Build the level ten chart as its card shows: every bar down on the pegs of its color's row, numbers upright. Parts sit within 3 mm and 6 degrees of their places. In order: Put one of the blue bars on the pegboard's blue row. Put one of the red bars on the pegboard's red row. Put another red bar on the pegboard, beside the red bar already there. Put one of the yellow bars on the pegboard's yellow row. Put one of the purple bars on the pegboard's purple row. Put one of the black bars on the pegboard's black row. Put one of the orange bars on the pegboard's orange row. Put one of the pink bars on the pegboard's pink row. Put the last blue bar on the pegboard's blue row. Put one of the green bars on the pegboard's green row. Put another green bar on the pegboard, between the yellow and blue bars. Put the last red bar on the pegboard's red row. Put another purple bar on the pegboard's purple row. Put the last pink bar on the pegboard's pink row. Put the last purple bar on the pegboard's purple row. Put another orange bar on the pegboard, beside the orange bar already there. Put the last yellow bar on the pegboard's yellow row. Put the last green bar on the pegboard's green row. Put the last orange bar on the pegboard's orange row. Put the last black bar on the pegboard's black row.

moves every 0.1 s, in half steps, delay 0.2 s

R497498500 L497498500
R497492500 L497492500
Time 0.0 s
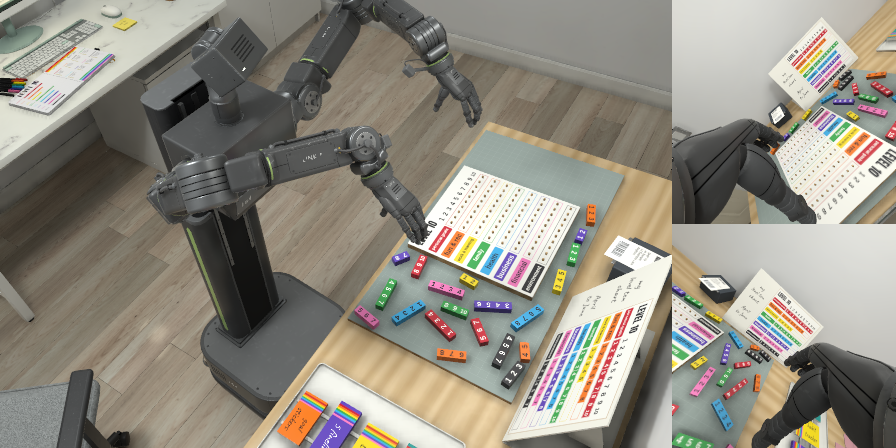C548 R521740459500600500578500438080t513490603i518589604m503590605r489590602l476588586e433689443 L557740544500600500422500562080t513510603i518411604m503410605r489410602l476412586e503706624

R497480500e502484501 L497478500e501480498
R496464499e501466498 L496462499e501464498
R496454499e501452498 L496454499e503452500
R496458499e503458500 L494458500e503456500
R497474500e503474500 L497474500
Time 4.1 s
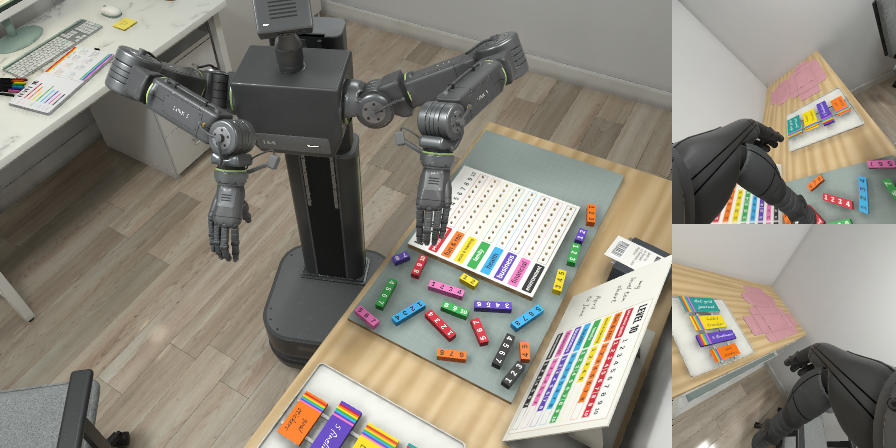C548 R440731448500600500479500402080t513490603i518589604m503590605r489590602l476588586e386681520 L531732453500600500521500598080t513510603i518411604m503410605r489410602l476412586e579698537

hold
hold
Lm500501500
Li498500500m500513500r500507501l500501501
Li497500500m500540488r500532497l501517506
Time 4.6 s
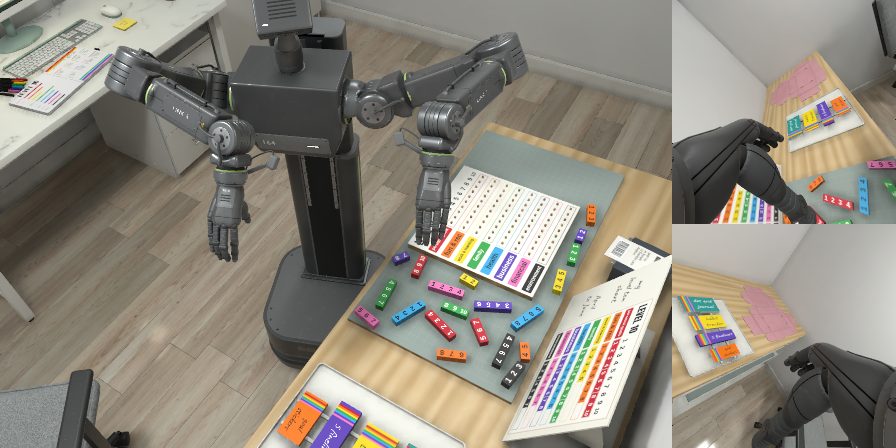C548 R440732448500600500479500402080t513490603i518589604m503590605r489590602l476588586e386681520 L531732453500600500521500598080t513510603i518411604m503410605r489410602l476412586e579698537

Li496500500m501546471r501553476l505544499
Li497500500m502536460r502546460l506553476
Lm502516469r501523459l504535460
Li499500500l502513468
Lm500501495r500501493l500500485
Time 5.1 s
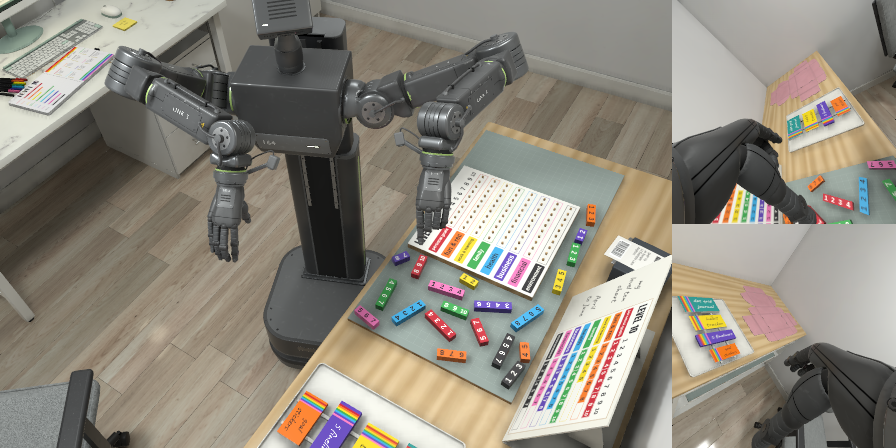C548 R440732448500600500479500402080t513490603i518589604m503590605r489590602l476588586e386681520 L531732453500600500521500598061t513510603i513411604m505462567r491466566l482468567e579698537

Lr500500498l501500498
R495500503 L499502502t500495501i500506501r500500498l500499497
R491502508 L500508500t500489501i500511501
R472510521 L506534490t500488501i500511501
R447520539 L513570475t500487500i500511500
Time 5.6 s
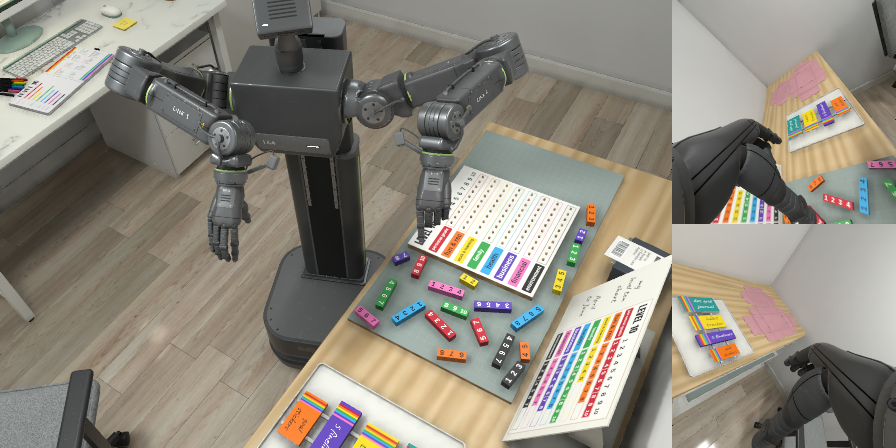C548 R439732448500600500479500402080t513490603i518589604m503590605r489590602l476588586e385681520 L531732453500600500521500598056t513508604i513415605m505463563r491466557l482467551e579698537

R420530555 L522606461500498500500t500488500i500513500
R404538565e408508556 L526628454t500488500i500512500
R396540572e405514564 L528640451498498499500t500496500i500505500
R394542573e405522569 L530644449t500489499i500509499m500500499r500500499l500500499
R394542573e404532574 L532644449497498500500t500501500i500502500m501500500l501500500
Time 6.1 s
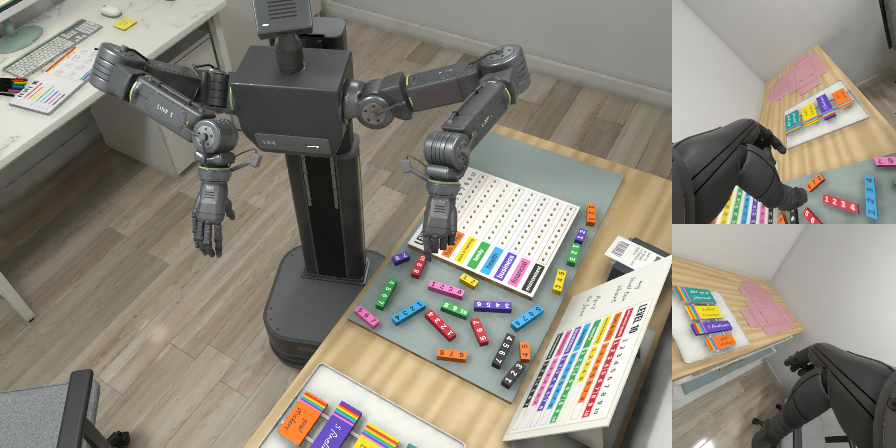C548 R423738458500600499479499402080t513490603i518589604m503590605r489590602l476588586e369682529 L536755444500600501520499598026t513488605i513435605m505463563r491466556l482467550e581706531

R394542573e406542578 L531644448497496500500t500497500i500504500
R394542573e409550583 L532642446t500496500i500504500
R391542573e411562590 L531642448t501479495i502520495m500500498r500499498l500500498
R391542573e418574595 L527632452t500498500i499500500m499500500r500500501l499500500
R394542573e421598598 L523612460i499495501r500500501l500500501
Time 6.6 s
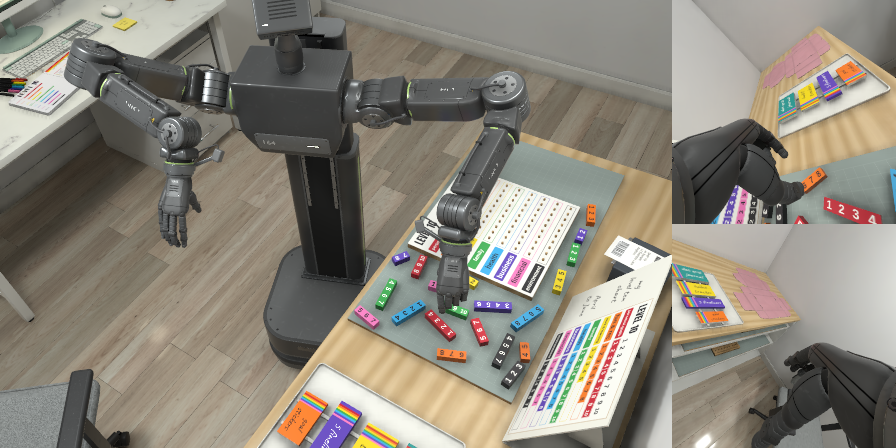C548 R400748474500600499479499402080t513490603i518589604m503590605r489590602l476588586e348692547 L543786432500600501518499598012t513479604i513445604m506463562r491466555l482467550e579714517

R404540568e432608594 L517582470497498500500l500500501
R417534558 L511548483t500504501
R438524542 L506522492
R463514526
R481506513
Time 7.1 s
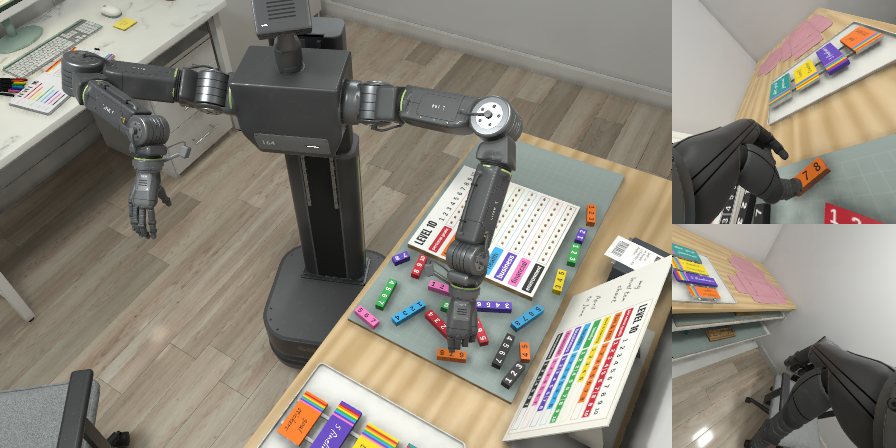C548 R382755486501600499479500402080t513490603i518589604m503590605r489590602l476588586e334713567 L547803426500600501518500598018t513482605i513440605m505463562r491466556l482467550e573717506

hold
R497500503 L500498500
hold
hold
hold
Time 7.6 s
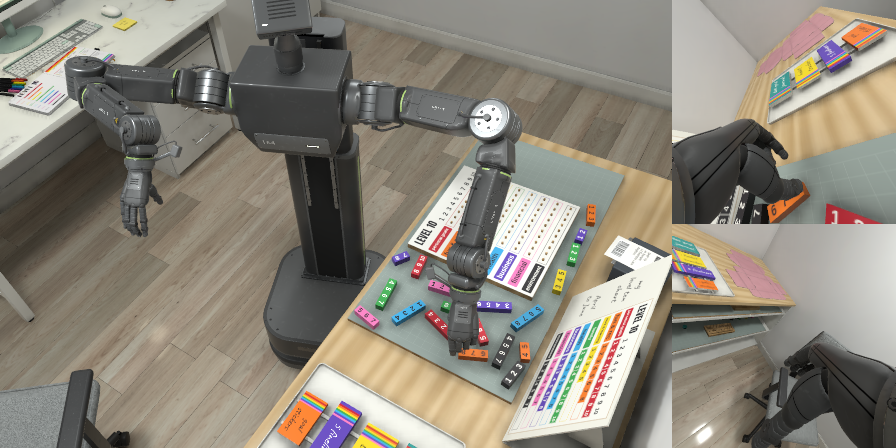C548 R379757489500600500479500402080t513490603i518589604m503590605r489590602l476588586e334715569 L547804426500600500517500598018t513482605i512440605m505463562r491466556l482467550e573717506

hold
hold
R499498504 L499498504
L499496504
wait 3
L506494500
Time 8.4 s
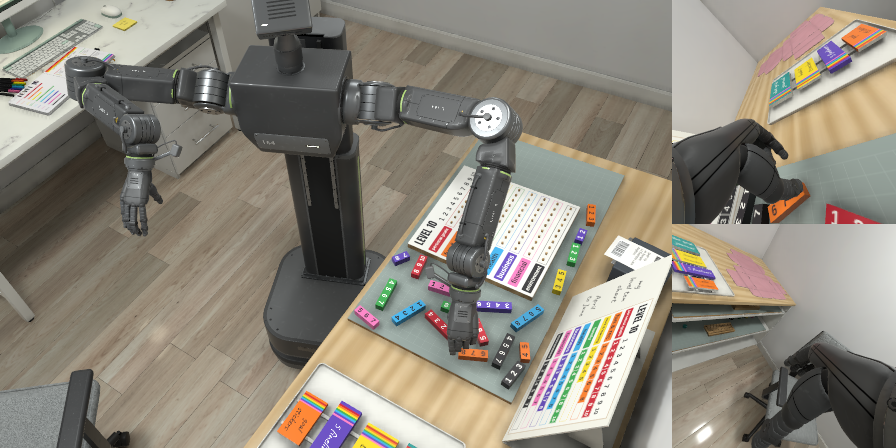C548 R378756489500600500479500402080t513490603i518589604m503590605r489590602l476588586e334716570 L547803426500600500517500598018t513482605i513440605m505463562r491466556l482467550e573717506

L516482500
L545454493
L570426491
L583416488
L573422491
L552446494
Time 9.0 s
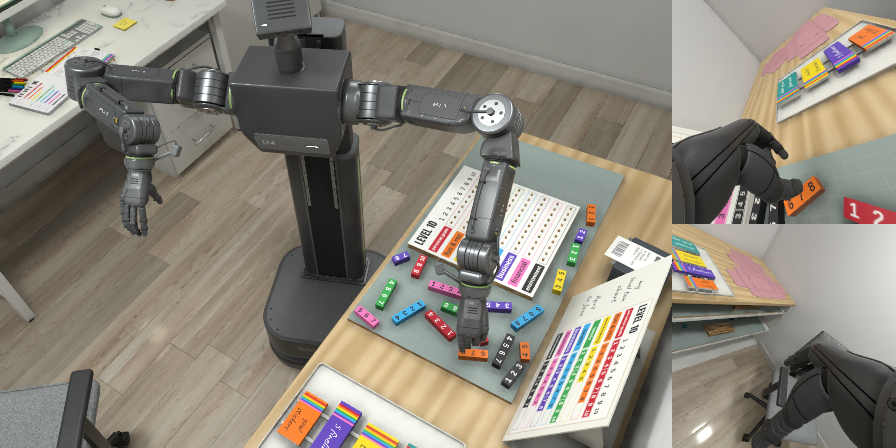C548 R378757489500600500479500402080t513490603i518589604m503590605r489590602l476588586e334716570 L555795424500600500517500598018t513482605i512440605m505463562r491466556l482467550e577717513

L529468496
L511486499
hold
hold
hold
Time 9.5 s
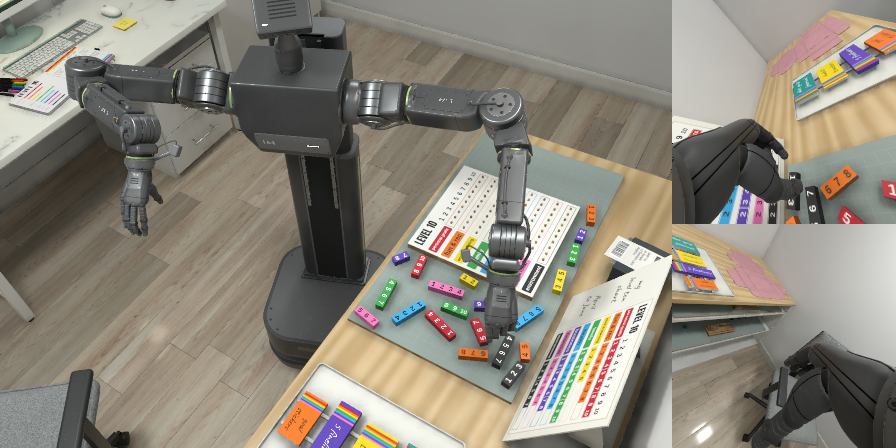C548 R379756489500600500479500402080t513490603i518589604m503590605r489590602l476588586e334716570 L564786423499600500518500598018t513482605i512440605m505463562r491466556l482467550e579719516

L495500506500498497500
L486504514501492498500
L462514533500480500500
L439526554500468500500e504484517
L418536572500458500500e506494515
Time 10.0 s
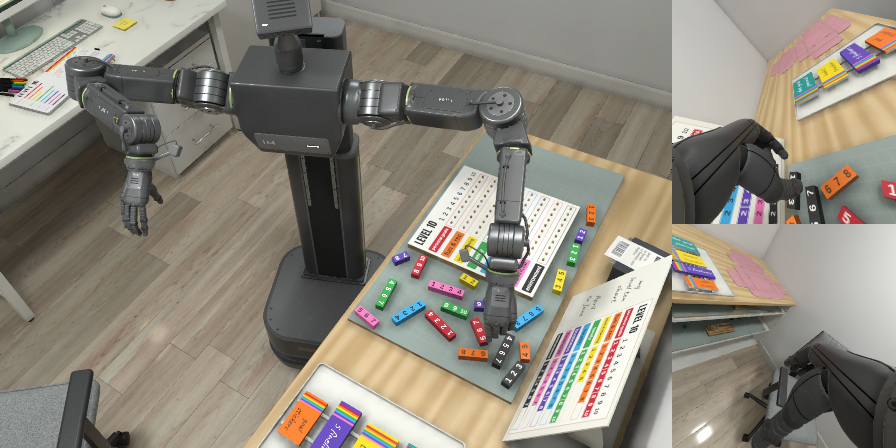C548 R379756489500600500479500402080t513490603i518589604m503590605r489590602l476588586e334716570 L562787425500600500513500599018t513482605i512440605m505463562r491466556l482467550e579717516

L409540580500452500500e505510507
L403540581499448502500
L403538581497446500500
L403540581499448502500
L406540578499450502500
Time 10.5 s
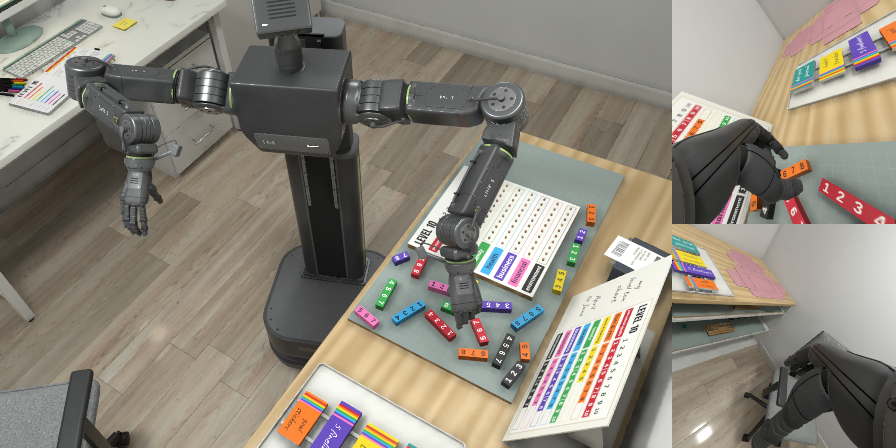C548 R379756489500600500479500402080t513490603i518589604m503590605r489590602l476588586e334716570 L543796441501600500478500597018t513482605i513440605m505463562r491466556l482467550e580718517

L417536568500456503500e440476416
L431530557500464500500e432468417
L457520539502476501500e442470438
L478510523502486501500e457476461
L492502509
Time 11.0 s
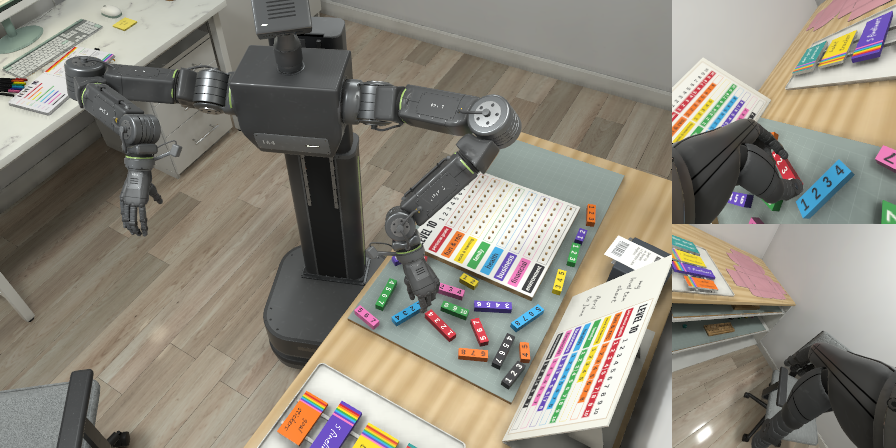C548 R378757489500600500479500402080t513490603i518589604m503590605r489590602l476588586e334716570 L527803454501600500450501587018t513482605i513440605m505463562r491466556l482467550e568713501

hold
L500498503500500500500
hold
hold
hold
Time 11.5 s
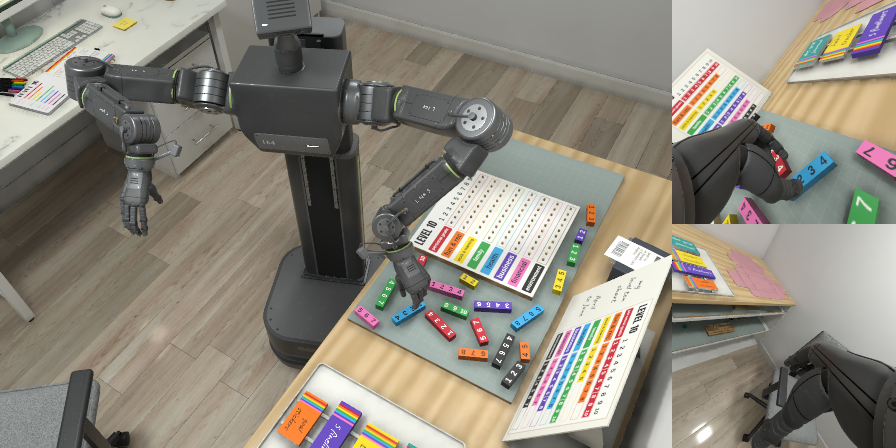C548 R378756489500600500479500402080t513490603i518589604m503590605r489590602l476588586e334716570 L525804456500600500447500585018t513482605i513440605m505463562r491466556l482467550e565711499

L502518501t500504500i500495500e487500487
L504536501t500505500e475502474
L504550501e472510468
L503548500i500498500e481518473
L502536501e487520481
L502522501e492514488
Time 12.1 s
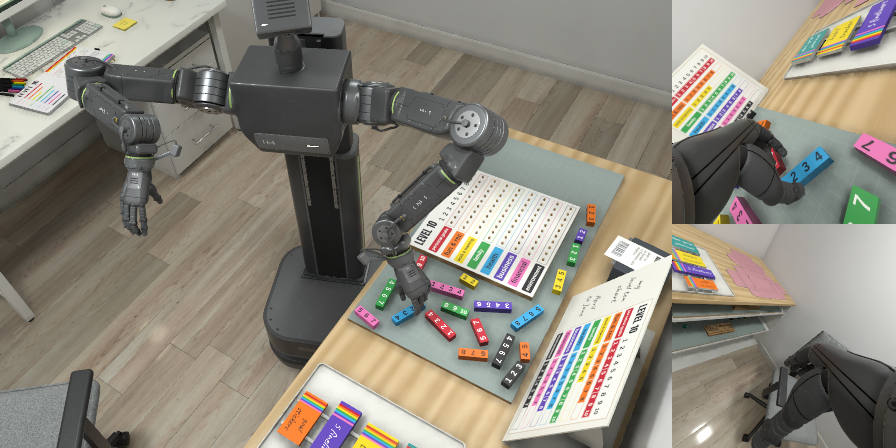C548 R378757489500600500479500402080t513490603i518589604m503590605r489590602l476588586e334716570 L525812456501600500447500585025t513487605i513435605m505463562r491466556l482467550e562713495

hold
L500504503
hold
hold
hold
L502500501
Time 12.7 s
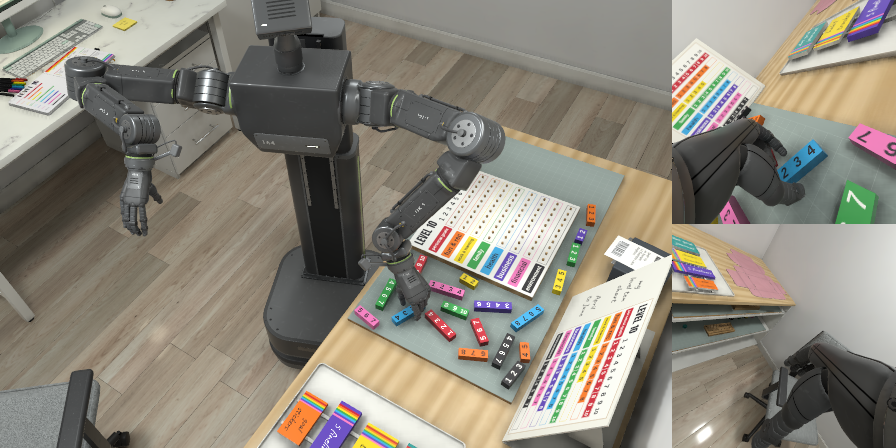C548 R378756489500600500479500402080t513490603i518589604m503590605r489590602l476588586e334716570 L525814456500600500447500585025t513487605i513434605m505463562r491466556l482467550e561715493

L502504501
L500510500
L500512500
L499512502
L500510503
L500512503
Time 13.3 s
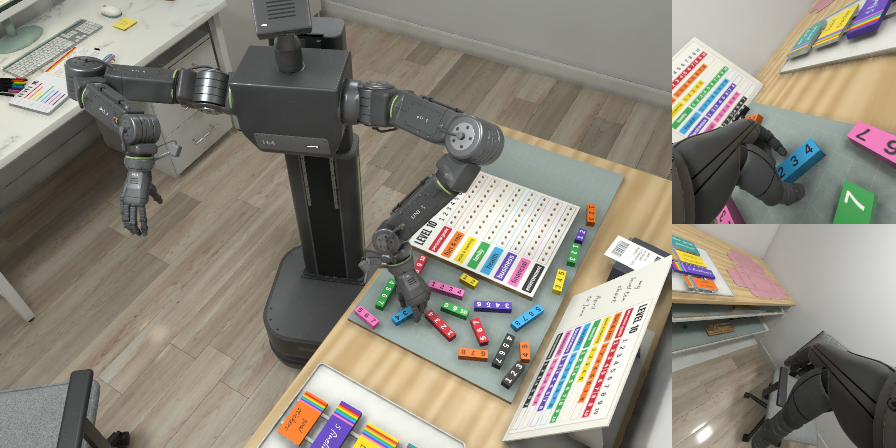C548 R378757489500600500479500402080t513490603i518589604m503590605r489590602l476588586e334716570 L525816456500600500447500585025t513487605i513434605m505463562r491466556l482467550e560716492

L502512501
L502498501
hold
hold
hold
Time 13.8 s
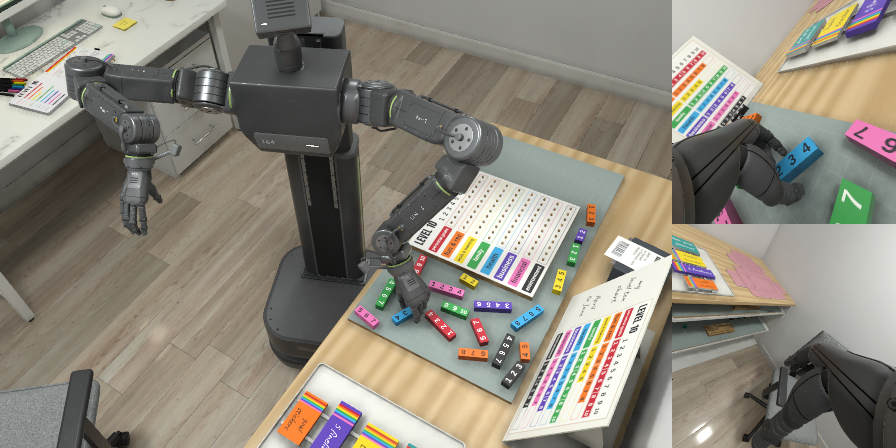C548 R378757489500600500479500402080t513490603i518589604m503590605r489590602l476588586e334716570 L525817455500600500447500585026t513487605i513434605m505463562r491466556l482467550e560716492

hold
hold
L500496503t500493500i500506500
L500494503499500502500t500488500i500511500
Lt500487500i500512500
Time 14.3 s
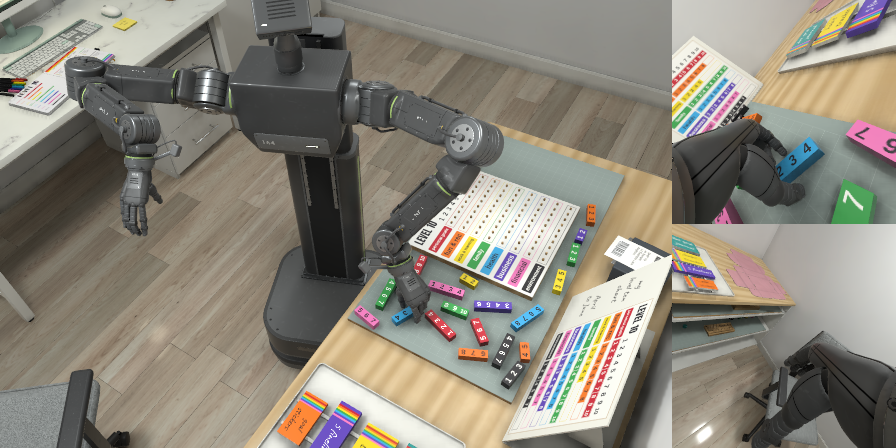C548 R378756489500600500479500402080t513490603i518589604m503590605r489590602l476588586e334716570 L525816456500600500447500585024t513486605i513435605m505463562r491466556l482467550e560716492

L500498503t500497499i500503499
Lt501493498i501507498m500500498r500500498l501500498
Lt500497500i500501500m501500500r501500500l501500500
Lt500498500i500503500
Lt500494498i501507498m500500498r500499498l500500499
Li501508498r500500497l500500498
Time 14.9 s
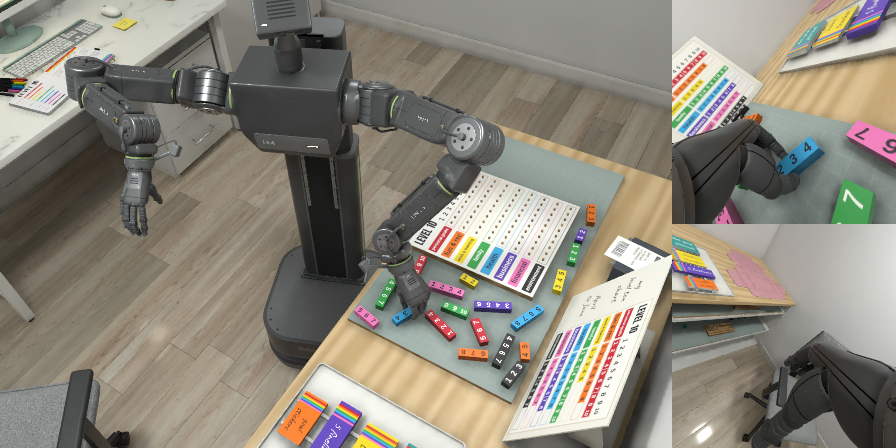C548 R378756489500600500479500402080t513490603i518589604m503590605r489590602l476588586e334716570 L525816456500600500447500585008t513475605i513445605m506464562r492466555l482467550e561716493

Lr500502500
Lr500502499
hold
Lr500502499
hold
hold
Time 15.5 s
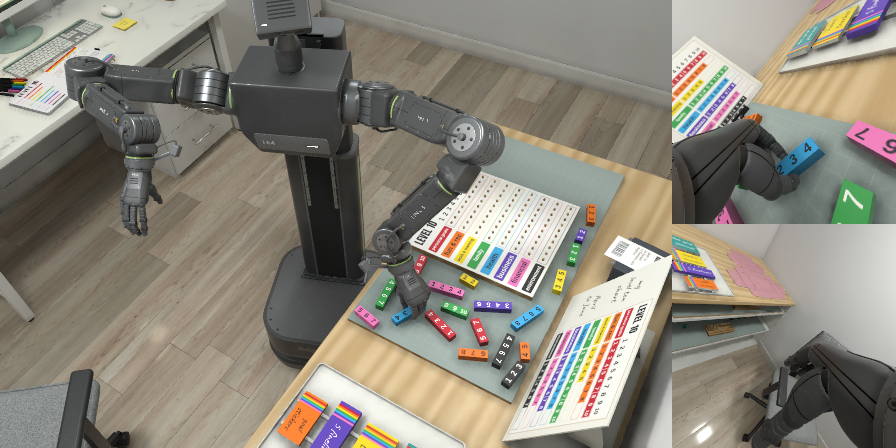C548 R378756489500600500479500402080t513490603i518589604m503590605r489590602l476588586e334716570 L525816456500600500447500585008t513475604i513447605m505463559r492470553l482467548e561716493

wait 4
L502476501
L503452503
L506436505500504500500
L513438513500514500500
L537452528501536498500e564476585
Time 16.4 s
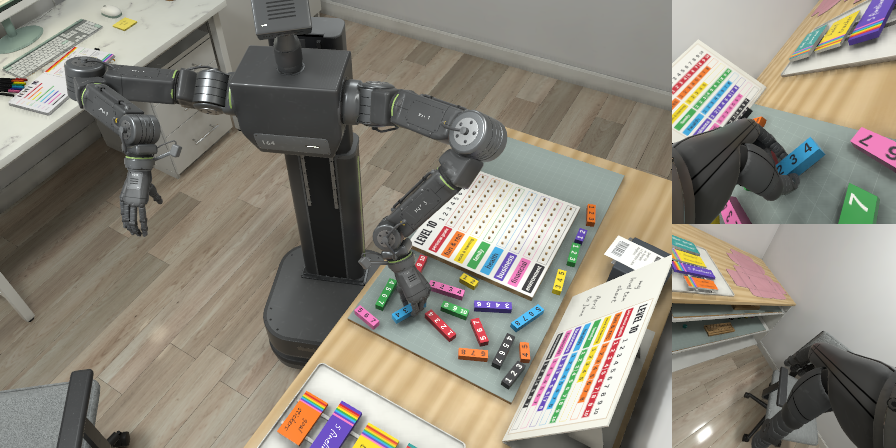C548 R378757489500600500479500402080t513490603i518589604m503590605r489590602l476588586e334716570 L526808456500600499448500585007t513475604i513447605m505463559r492470553l482467548e563713496

L556468545501560498500e583484622
L567486557500578500500e566464626
L569496563499588502500e535442610
L577498567500592500500
L585498573501596498500
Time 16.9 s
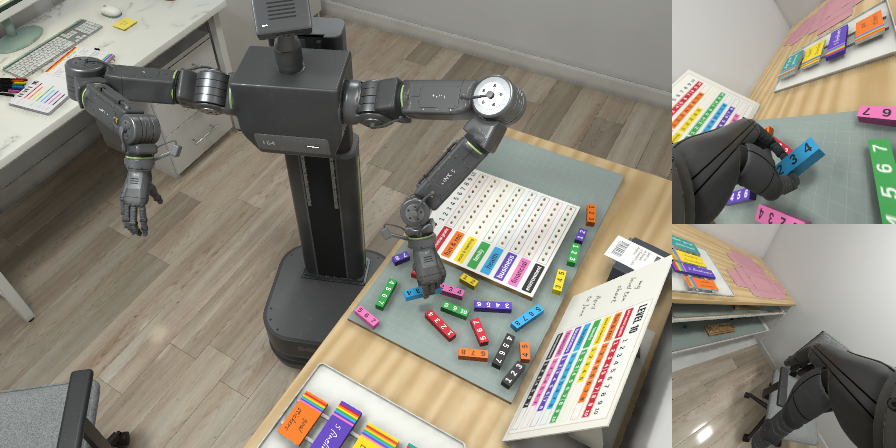C548 R379756489500600500479500402080t513490603i518589604m503590605r489590602l476588586e334716570 L538803465499600499496501600007t513475604i513447605m505463559r492470553l482467548e576705519

L591500579503598497500
L595502582503600497500
L595504582503602497500
L594504581503602500500
L592502577503602500500
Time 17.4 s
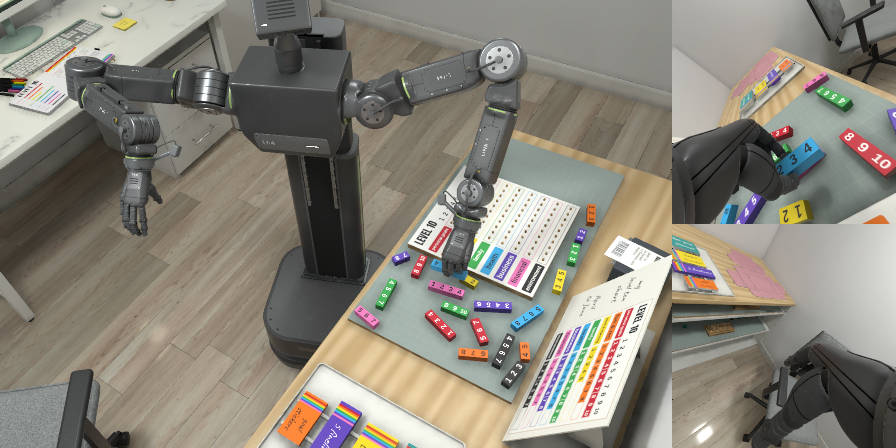C548 R379756489500600500479500402080t513490603i518589604m503590605r489590602l476588586e334716570 L555803480500600499560501580007t513475604i513447605m505463559r492470553l482467548e583703545

L592500574503602500500
L592498574501602498500
L592498574501602498500
L592500574501602498500
L590504573501602498500
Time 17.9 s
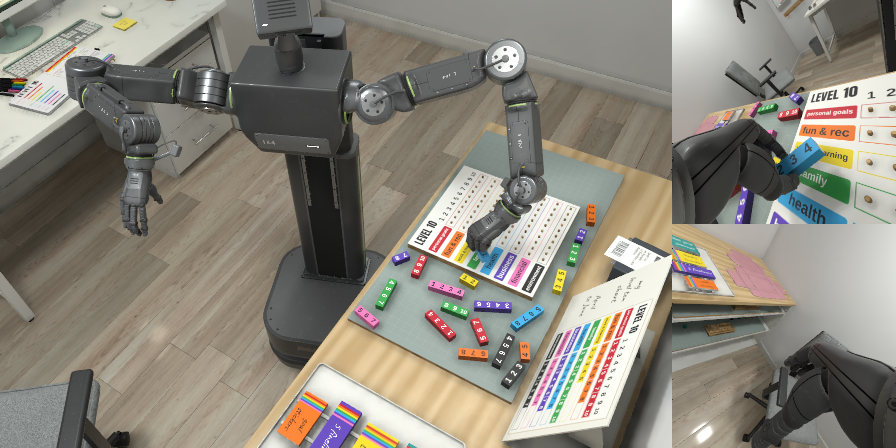C548 R379756489500600500479500402080t513490603i518589604m503590605r489590602l476588586e334716570 L575804497499600499599501515007t513475604i513447605m505463559r492470553l482467548e585710550

L583508567501594498500
L570510556501580498500e501508467
L550510540503556497500e497496466
L529506524503534497500
L512504510501516498500
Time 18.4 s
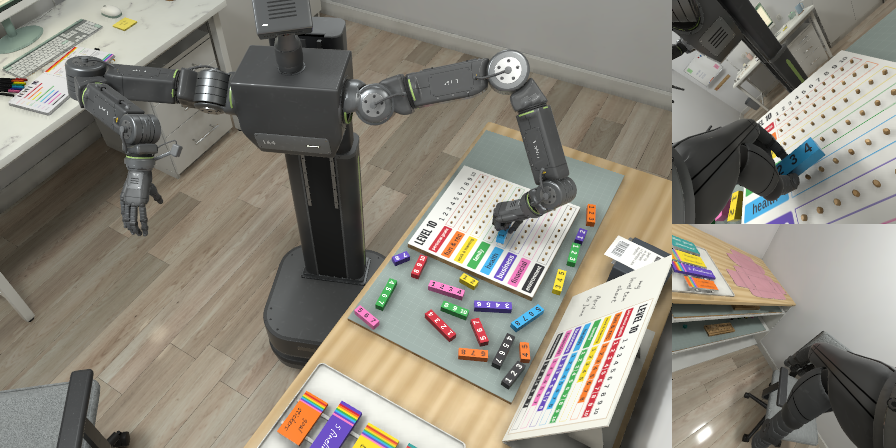C548 R379756489500600500479500402080t513490603i518589604m503590605r489590602l476588586e334715570 L592805510499600499587501451007t513475604i513447605m505463559r492470553l482467548e586713545

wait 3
L499498502
hold
hold
L499498502
L497498500500498500500
